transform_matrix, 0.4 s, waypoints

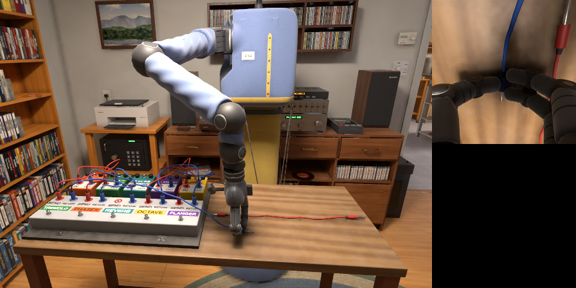R 842 -64 12, 0 9 -100, -100 6 0, 6, tips 0 -17 159, 15 12 160, -15 11 159. Base. Camera 1542 -36 537, -94 -13 -33, -13 99 -1
matrix: -0.061 -0.998 0.005 0.842 -0.994 0.061 0.088 -0.064 -0.088 0.000 -0.996 0.012; gripper: 0.006; thumb: 0.000 -0.017 0.159; index: 0.015 0.012 0.160; middle: -0.015 0.011 0.159
base: 0.000 0.000 0.000

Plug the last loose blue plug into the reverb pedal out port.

matrix: -0.078 -0.997 0.004 0.842 -0.993 0.079 0.092 -0.062 -0.092 0.003 -0.996 0.029; gripper: 0.000; thumb: 0.000 -0.001 0.149; index: 0.015 -0.001 0.153; middle: -0.015 -0.001 0.153
